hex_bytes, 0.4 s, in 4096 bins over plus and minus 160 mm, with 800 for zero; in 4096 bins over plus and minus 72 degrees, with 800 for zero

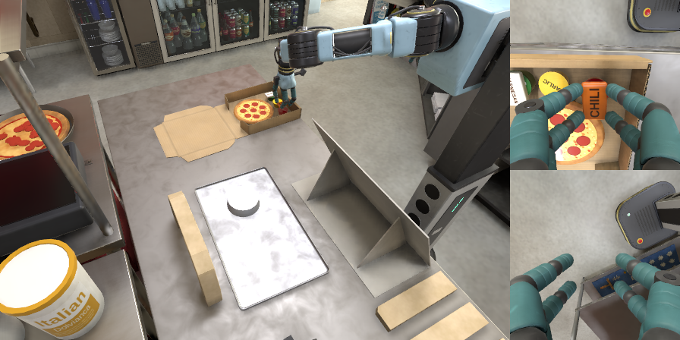R 670 649 1256, 0 100 0, -5 0 -100, 46, tips 19 -31 131, 19 31 131, -19 31 131, -19 -31 131. L 118 750 1069, 0 100 -1, 46 -1 -89, 24, tips 18 19 131, 19 -21 131, -19 -20 131, -19 20 130. Base. Camera 811, 0 73 68, 100 0 0

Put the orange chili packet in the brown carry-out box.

7FE8067FD80080080096C8008008008008008008008008008008008007FF804887800800800EAD800800800800800800800800800800800800800800800
